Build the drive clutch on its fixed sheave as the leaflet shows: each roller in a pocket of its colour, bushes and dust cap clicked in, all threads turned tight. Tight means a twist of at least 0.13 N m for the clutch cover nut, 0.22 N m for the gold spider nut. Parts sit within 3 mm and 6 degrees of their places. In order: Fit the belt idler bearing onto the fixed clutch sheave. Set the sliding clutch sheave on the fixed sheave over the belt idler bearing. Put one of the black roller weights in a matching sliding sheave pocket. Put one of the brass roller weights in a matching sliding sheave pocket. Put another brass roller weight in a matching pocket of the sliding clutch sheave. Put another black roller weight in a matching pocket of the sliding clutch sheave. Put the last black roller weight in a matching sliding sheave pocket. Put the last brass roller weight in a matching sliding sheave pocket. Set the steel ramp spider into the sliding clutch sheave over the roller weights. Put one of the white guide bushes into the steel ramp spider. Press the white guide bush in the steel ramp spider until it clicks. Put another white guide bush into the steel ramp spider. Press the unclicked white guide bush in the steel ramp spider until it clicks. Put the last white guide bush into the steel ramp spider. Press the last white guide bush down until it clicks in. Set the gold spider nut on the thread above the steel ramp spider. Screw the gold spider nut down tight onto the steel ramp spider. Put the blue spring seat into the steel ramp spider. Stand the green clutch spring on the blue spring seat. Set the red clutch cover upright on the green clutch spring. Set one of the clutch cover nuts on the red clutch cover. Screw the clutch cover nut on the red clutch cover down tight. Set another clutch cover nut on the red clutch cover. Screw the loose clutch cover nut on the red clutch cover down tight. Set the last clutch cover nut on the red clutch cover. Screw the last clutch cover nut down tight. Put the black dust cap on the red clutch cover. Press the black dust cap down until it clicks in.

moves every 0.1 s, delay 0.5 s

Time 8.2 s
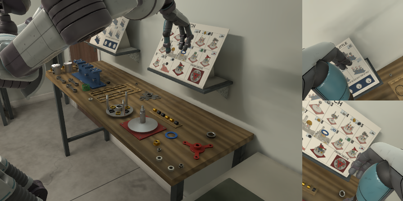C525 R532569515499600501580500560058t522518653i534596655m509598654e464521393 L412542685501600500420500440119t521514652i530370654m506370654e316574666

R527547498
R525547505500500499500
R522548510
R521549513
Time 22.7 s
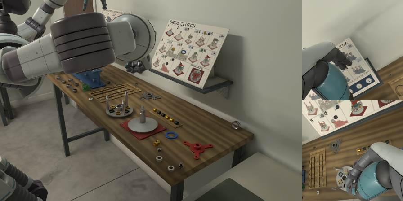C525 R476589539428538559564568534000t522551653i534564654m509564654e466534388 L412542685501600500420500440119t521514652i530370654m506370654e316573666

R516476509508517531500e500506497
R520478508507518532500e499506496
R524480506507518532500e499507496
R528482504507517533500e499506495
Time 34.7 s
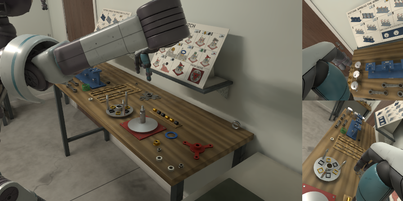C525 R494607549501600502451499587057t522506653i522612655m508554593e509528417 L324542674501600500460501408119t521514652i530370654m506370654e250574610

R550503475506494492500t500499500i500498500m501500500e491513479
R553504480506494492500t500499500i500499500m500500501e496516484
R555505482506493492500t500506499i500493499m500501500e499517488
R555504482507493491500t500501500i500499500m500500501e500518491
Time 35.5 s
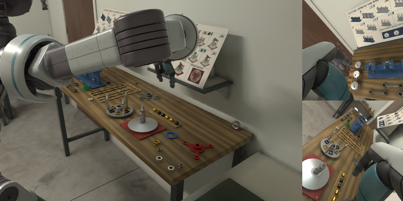C525 R526608526516597518439495579038t522517653i522597655m509554593e498535395 L324542674501600500460501408119t521514652i530370654m506370654e250574610

R554505483507493491500
R554508485506494491500
R554511488506494492500
R552518495506495493500
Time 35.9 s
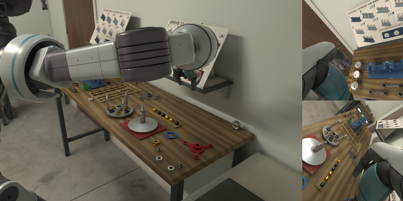C525 R548609519525592531431495572036t522519653i522596654m509555593e499543392 L324542674501600500460501408119t521514652i530370654m506370654e250574610

R549526503506495494500
R542534513504497495500
R537539519503498496500
R532541524502498497500
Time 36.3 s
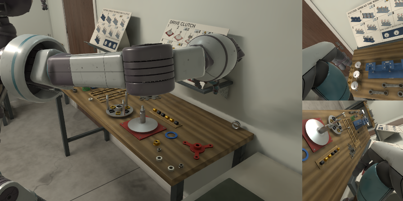C525 R573613513532584544423496564037t522518653i522597654m509554593e503552394 L324542674501600500460501408119t521514652i530370654m506370654e250574610

R530542525502499497500
R529542526502499497500
R529542525502499498500
R528542525502499498500
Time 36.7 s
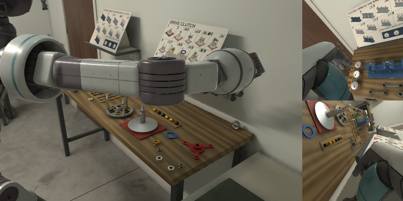C525 R588624517534579551420496560037t522518653i522597654m509554593e512562405 L324542674501600500460501408119t521514652i530370654m506370654e250574610

R527541524502499498500
R522533520
R516524515501500498500
R509513508
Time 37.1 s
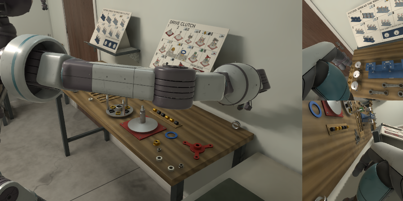C525 R601641527535576554418496557037t522518653i522597654m509554593e520573421 L324542674501600500460501408119t521514652i530370654m506370654e250574610

hold
hold
hold
hold
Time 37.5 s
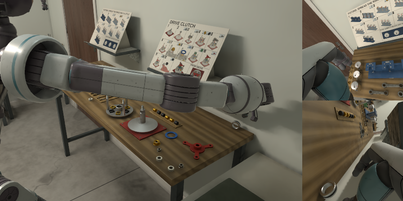C525 R611655536535574557417497556037t522518653i522597654m509554593e525583436 L325542675501600500460500408119t521514652i530370654m506370654e250574610

hold
hold
R500512500
R500524501
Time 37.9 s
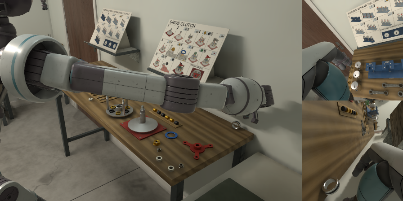C525 R611655536536574557417497556037t522518653i522597654m509554593e525584438 L324542674501600500460501408119t521514652i530370654m506370654e250574610

R500529501
R500524501e501515507
R500520500e500515505
R499518500e500514505
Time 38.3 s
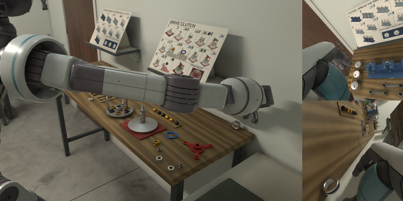C525 R611657536536574557417497556037t522518653i522597654m509554593e525585438 L324542674501600500460500408119t521514652i530370654m506370654e250574610

R500510499500500500500
hold
hold
hold
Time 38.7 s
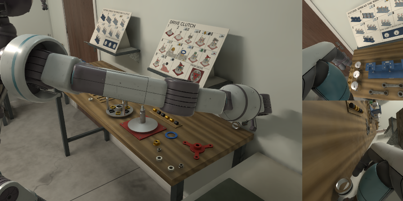C525 R611668537536574557417497556037t522518653i522597654m509554593e525591441 L325542675501600500460500408119t521514652i530370654m506370654e250574610

Rt500502500i500499500
Rt500505500i500496500
hold
Rt500504500i500496500
Rt499503500i500496500
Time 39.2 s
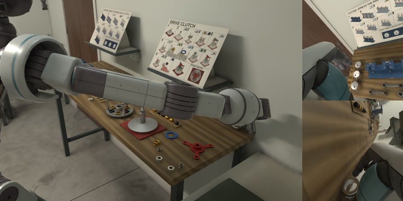C525 R611670536536574557417497556037t522518653i522597654m509554593e525592442 L324542674501600500460500408119t521514652i530370654m506370654e250574610

Rt499503500i500496500
Rt500503500i500496500
Rt500504500i500496500
Ri500496500
Rt500499500i500496500
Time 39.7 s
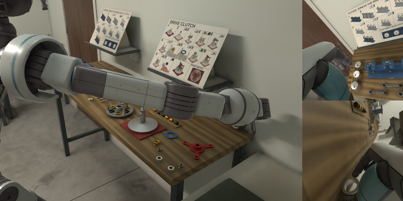C525 R611670536536574557417497556030t522523653i522593654m509554593e525592442 L324542674501600500460500408119t521514652i530370654m506370654e250574610

Rt500502500i500498500m500500499
Rt501507499i501495499m500500497
Rt501512498i501491498m500499496
Rt501512498m500500496
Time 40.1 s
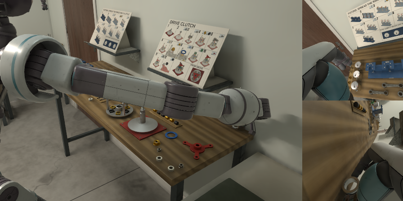C525 R611670536536574557417497556025t521527653i522589654m509554593e525592442 L324542674501600500460500408119t521514652i530370654m506370654e250574610

Rt501512498i501489498m500500496
Rm500500496
Rm500500496
Rm500500496
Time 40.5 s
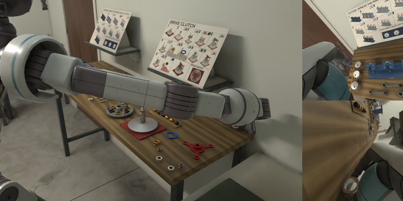C525 R611670536536574557417497556023t521527653i522587654m509554590e525592442 L324542674501600500460500408119t521514652i530370654m506370654e250574610

hold
Rm500500496
hold
hold
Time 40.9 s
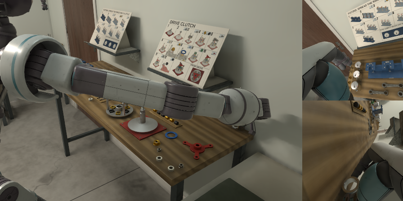C525 R611670536536574557417497556022t521528653i522587654m509554585e525592442 L324542674501600500460500408119t521514652i530370654m506370654e250574610

Rm500501498
Re499507499
hold
R500501500e499511499
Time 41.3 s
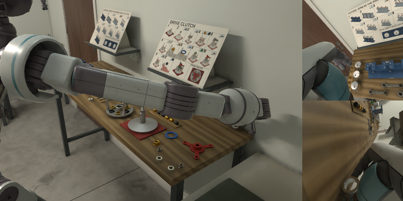C525 R611670536536574557417497556023t521528653i522587654m509554581e525592442 L324542674501600500460500408119t521514652i530370654m506370654e250574610

Re498511498
hold
Re498510499
Re497514499
